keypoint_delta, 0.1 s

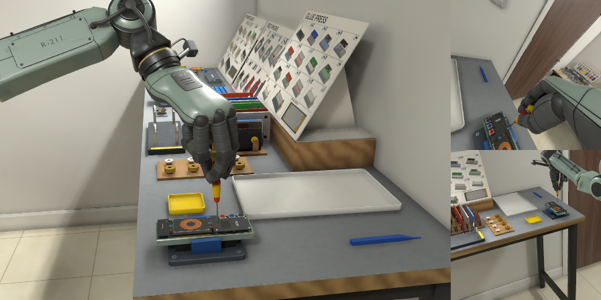R -19 277 656, 11 99 -3, 69 -10 -72, 1, tips 21 45 149, 31 67 151, 8 63 150, -14 50 70. Base. Camera 425, 0 35 94, 100 0 0

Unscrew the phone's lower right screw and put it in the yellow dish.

R506500507501500491485501491t501506499i498493498m500499500r500500500 B500500500
